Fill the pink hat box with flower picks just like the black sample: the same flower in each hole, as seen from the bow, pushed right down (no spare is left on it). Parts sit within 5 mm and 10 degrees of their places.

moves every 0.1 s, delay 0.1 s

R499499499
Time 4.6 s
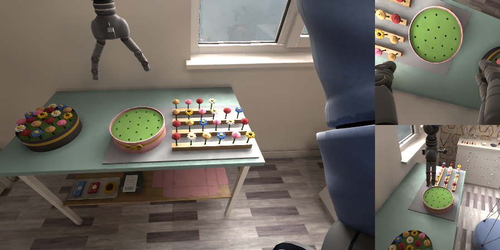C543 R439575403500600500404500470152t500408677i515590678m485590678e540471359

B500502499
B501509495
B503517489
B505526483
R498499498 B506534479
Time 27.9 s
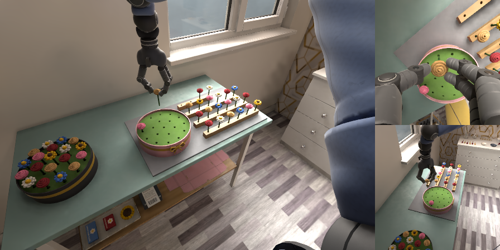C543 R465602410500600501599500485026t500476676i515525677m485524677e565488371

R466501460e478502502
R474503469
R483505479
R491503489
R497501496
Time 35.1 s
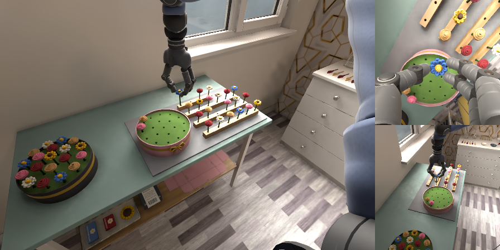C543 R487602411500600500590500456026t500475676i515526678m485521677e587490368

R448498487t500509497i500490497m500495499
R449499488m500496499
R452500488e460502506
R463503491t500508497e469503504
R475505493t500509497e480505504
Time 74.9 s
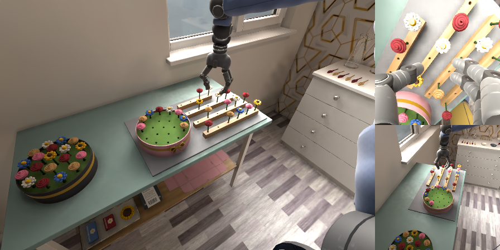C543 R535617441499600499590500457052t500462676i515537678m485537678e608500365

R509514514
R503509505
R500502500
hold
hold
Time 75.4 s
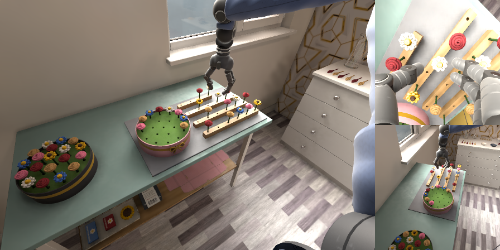C543 R539622447500600500590500457052t500462676i515537678m485537678e607503367

R500509497t500503501i500496500m500495500
R501519497t500511501i500488500m500488500e506523507
R501516497t500511500i500488500m500488500e506523507
R500507499t500504500i500497500m500498500
Rt500506498i500495499m500495499
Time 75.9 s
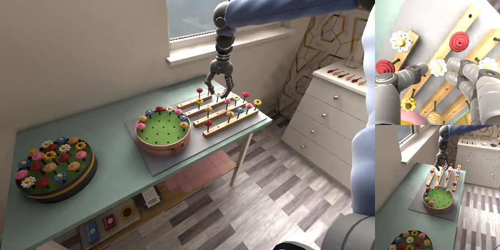C543 R539628447500600500590500457032t500472677i515527678m485526678e609509368

Rt500514496i500490497m500489497
Rt500521493i500483495m500482495
R499496499t500520493i500483495m500485495
R499487499t500514495i500486496m500489497
R499475498t500512496i500488497m500492498
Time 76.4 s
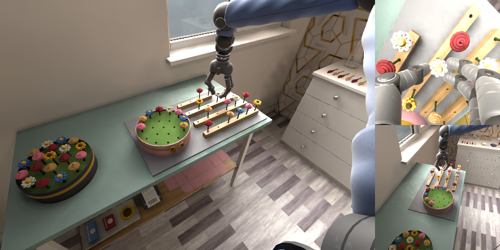C543 R539627447500600500590500457026t500476676i515525678m485523677e609509369

R499460497t500511497i500489497
R498451495t500510497m500493498e494474491
R492450488m500492498e493470489
R485454479t500512496e495474489
R478469468t500513495i500488496m500491497e499484492
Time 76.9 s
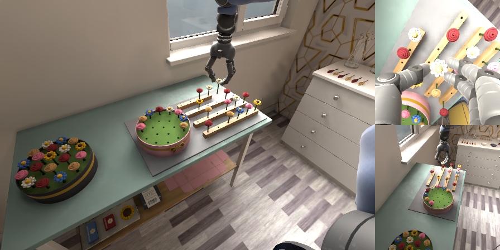C543 R537606443499600500590501457027t500475676i515525678m485523678e609498364

R473482460t500514495i500487496m500490497e501491494
R470493455e501496497
R469497454e499497499
R468498453e498498500
R468499453e496499501
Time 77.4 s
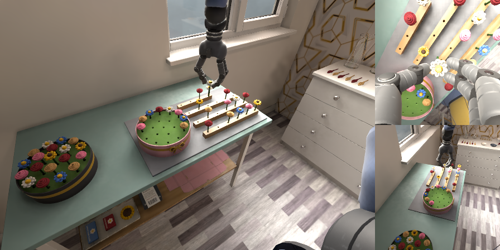C543 R523599422500600501590500456026t500475676i515525678m485523678e610491360

R468499453e494499502
R468499454e492498503
R468499453e491498504
R468500453t500513496m500491497e489497504
R469500454e486496504
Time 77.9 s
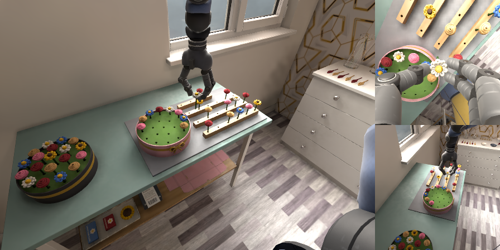C543 R507599398500600501590500456026t500475676i515525678m485523678e606488360

R469500454
R470501455
R472504459
R479509470499500501500
R487513482t500512496i500488497e492506507
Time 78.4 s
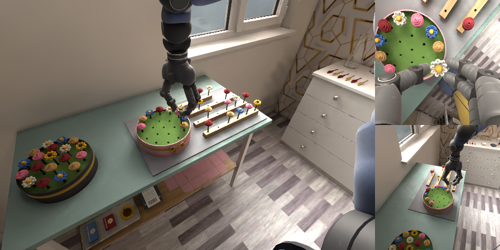C543 R492600376501600501590500457026t500475676i515525678m485523678e596485363

R495509492
hold
R499499498t500508498i500491498m500495499
hold
hold
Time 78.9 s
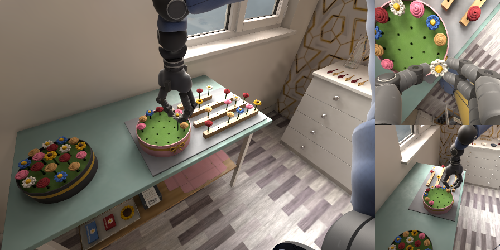C543 R490604373500600500590500456027t500475676i515525678m485523678e594486364

Ri500492497
R500505499t500508498m500496499
R500514498t500507498i500493498
R500519498
R500519498
R500517498
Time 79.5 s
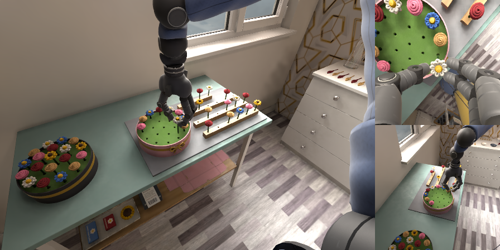C543 R490609373500600500590500456027t500475677i515525678m485523678e593490366

R500515499
R499515499e498509505
R499519499e497511506
R499521500e497514508
R499520500e498514508
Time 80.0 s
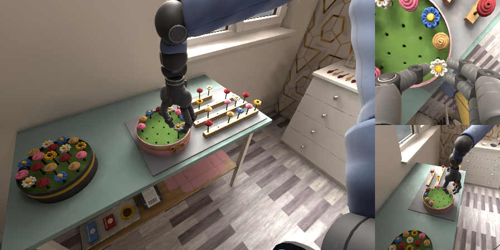C543 R490619373500600500590500456027t500475677i515526678m485523678e591494369

R499513500
R499506499
hold
Ri500492498
Rt500509497m500495498
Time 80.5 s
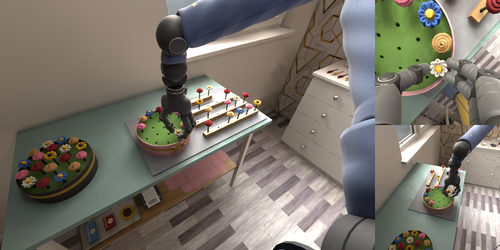C543 R490625373500600500590500456027t500475677i515526678m485523678e590498372

R499499499t500504499i500496499m500497499
Rt500499500i500500501m500500501
R499498499t500498500i500502500m500502500
Rt500497500i500503500m500503500
R499492499t500496500i500504500m500504500
R500480499t500493500i500508500m500510500
R508473503500501500500t500491500i500508500m500511500
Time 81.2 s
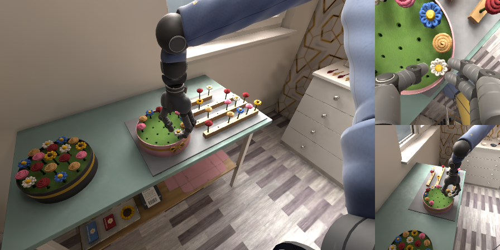C543 R490623373500600500590500456035t500471677i515529679m485526678e590498371

R521474511500503500500
R534482519500505500500e537498485
R544492524500507500500t500498500e541503484
R547499526500507499500
R548500527500507499500
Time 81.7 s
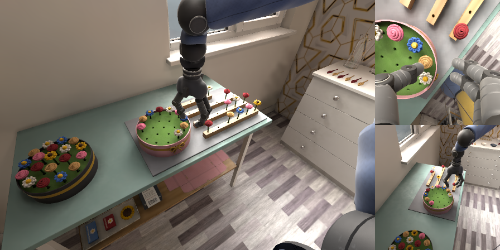C543 R506614382499600500586501449052t500462677i515536679m485536678e605495364

R547500526501508499500
R548500526501508499500e537512484
R548500527501508499500e533511484
R547500527500507499500e531512485
R548501527500507499500e529514486
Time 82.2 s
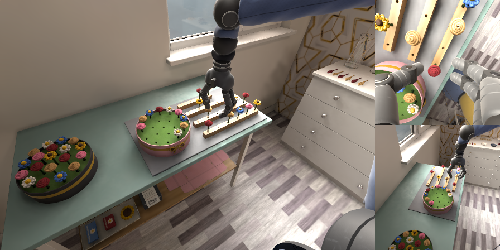C543 R531615397499600500578500438052t500462677i515536679m485536678e626501356

R548501526501508499500e527513486
R546501525501508499500e524513487
R544503524501507499500e519513490
R535508520501506499500e514513494
R522514513501505499500
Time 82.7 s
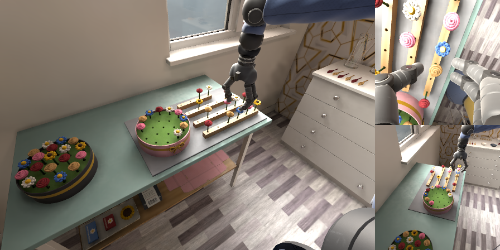C543 R556617411499600499569500428052t500462677i515536679m485536678e640508348

R510513506501503499500
R503506501
hold
hold
hold
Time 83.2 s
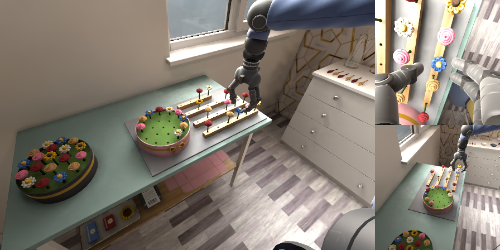C543 R560622414499600500567500425052t500462677i515536679m485536678e643511347

R499509497t500509500i500491500m500492500
R499518496t500512500i500487500m500488500
R500516497t500513500i500487500m500488500
R499507498t500503499i500497499m500498500
Rt500509497i500493497m500493498
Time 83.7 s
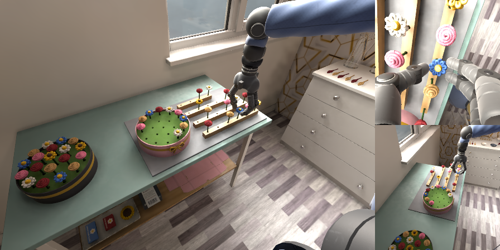C543 R560628413500600500567500425030t500473677i515526679m485526678e643514348

Rt500514495i500488496m500490497
Rt500518494i500485496m500487496
R500497499t500518493i500484495m500487496
R500486499t500513496i500488497m500492498
R499473499t500510497i500490497m500494498e499490496
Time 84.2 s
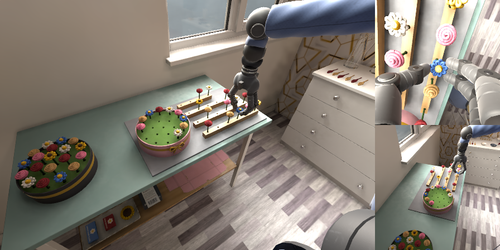C543 R560628413500600500567500425026t500476676i515525678m485523677e643514348

R498459498e498484494
R495450496t500509497e496480493
R485449491t500510497e492478496
R475455485t500511496i500489497m500493498e486476500
R463470479t500513495i500488496m500492497e478469502
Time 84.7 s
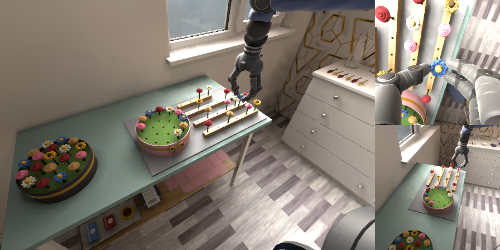C543 R556605411499600501566501425026t500475676i515525678m485523677e642505345

R455484474e474471505
R451493472t500511496i500490497m500493498e473481510
R451498472t500512496i500488497m500492498e475490514
R451500471t500514495i500487496m500491497e473492515
R451499471t500515495i500486496m500490497e472492515
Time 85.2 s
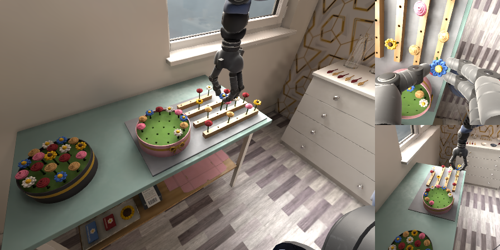C543 R533599397501600501566500425026t500476676i515525678m485523677e629492348

R450499470e470493515
R450499470t500514495e468493515
R450499471e467493515
R449499471e464493515
R450499471e463494514
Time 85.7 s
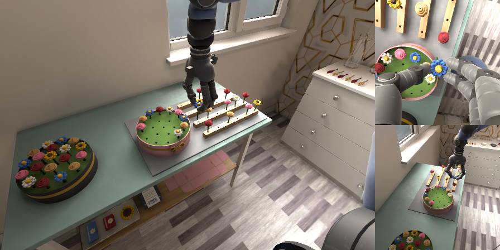C543 R507599382501600501566500425026t500476676i515525678m485523677e610485356

R451499471e462495513
R452500472e461496513
R455503474e462499512
R467509481e472504511
R480513488e484508510
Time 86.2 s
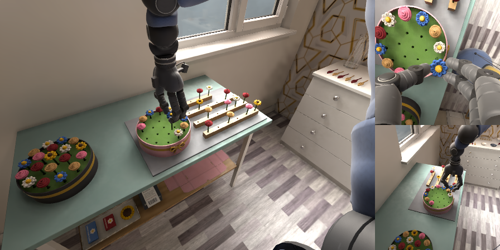C543 R483600369501600501566500425026t500476676i515525678m485523677e588480362

R492510494t500513496i500487496m500491497
Rt500508497i500491497m500494498
hold
hold
R500508498t500510497
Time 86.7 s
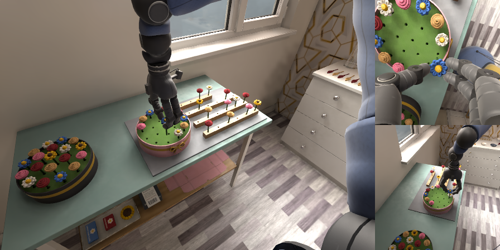C543 R480604367500600500566500425027t500475676i515525678m485523677e583482365

R501518498i500490497
R501522498t500511497m500493498
R500518498
R500515498
R499515498e499509506
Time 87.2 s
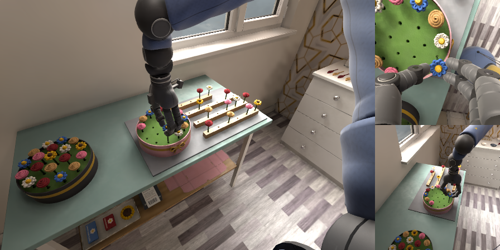C543 R481613366500600500566500425026t500475676i515524678m485523677e582487368

R498517499e498510507
R498520500e498514509
R498521500t500510497i500491498m500494499e497515509
R498518500e497514508
R498510499e500508505
